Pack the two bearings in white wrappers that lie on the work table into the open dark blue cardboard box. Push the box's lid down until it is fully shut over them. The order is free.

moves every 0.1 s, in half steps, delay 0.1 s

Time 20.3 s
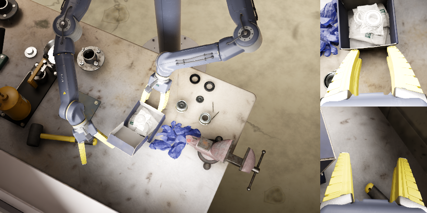C569 R419870333536569438413500450110e393808453 L477879393469582452415500553070e575799430

R511470513
R514456518500496502500
R519450521500494502500
R526446527500490502500
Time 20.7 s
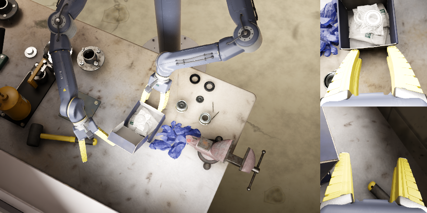C569 R421865335536570438414500450110e387803455 L477879393469582451415500553070e575799430

R534444535500488500500
R541450541500486500500
R546458547500486502500
R549470551500486502500
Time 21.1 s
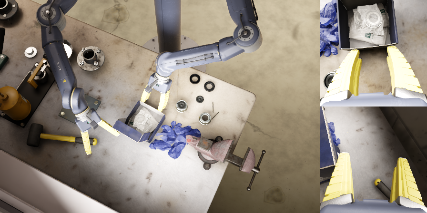C569 R428854342540569440418498443110e379795458 L477879393469582452415500553070e575799430

R552478556500486500500
R549492560500490500500
R549502560500494502500e481470512
R547518559500496502500
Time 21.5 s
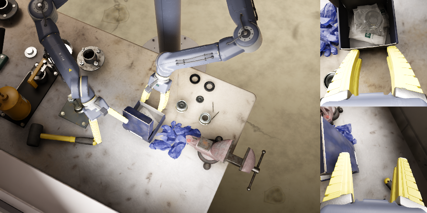C569 R438849354544569443423497437110e373788461 L477879393469582452415500553070e575799430

R546528555
R537542550500498500500
R530552545
R522554534
